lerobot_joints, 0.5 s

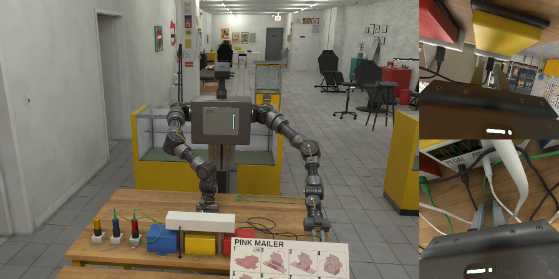R joints 79 -1 -113 62 -57 -17 155, 631 -35 23, 34 0 -94, -1 -100 0, 17. L joints 66 41 -114 51 16 -11 -75, 774 470 62, 91 -2 -42, 2 100 0, 23. Torso joints 840. Base. Camera 2124 99 943, -95 -8 -30, -8 100 0
{"right_j1.pos": 79.2, "right_j2.pos": -1.2, "right_j3.pos": -112.7, "right_j4.pos": 62.2, "right_j5.pos": -56.9, "right_j6.pos": -17.5, "right_j7.pos": 155.0, "right_grip.pos": 16, "left_j1.pos": 65.7, "left_j2.pos": 41.2, "left_j3.pos": -114.4, "left_j4.pos": 51.3, "left_j5.pos": 15.7, "left_j6.pos": -11.3, "left_j7.pos": -74.9, "left_grip.pos": 20, "t1.pos": 840.4, "forward.pos": 0.0, "left.pos": 0.0, "turn_left.pos": 0.0}

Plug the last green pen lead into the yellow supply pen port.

{"right_j1.pos": 77.3, "right_j2.pos": -1.2, "right_j3.pos": -111.0, "right_j4.pos": 59.6, "right_j5.pos": -56.5, "right_j6.pos": -18.5, "right_j7.pos": 152.0, "right_grip.pos": 0, "left_j1.pos": 65.7, "left_j2.pos": 41.1, "left_j3.pos": -114.4, "left_j4.pos": 51.3, "left_j5.pos": 15.7, "left_j6.pos": -11.3, "left_j7.pos": -74.9, "left_grip.pos": 20, "t1.pos": 840.1, "forward.pos": 0.0, "left.pos": 0.0, "turn_left.pos": 0.0}
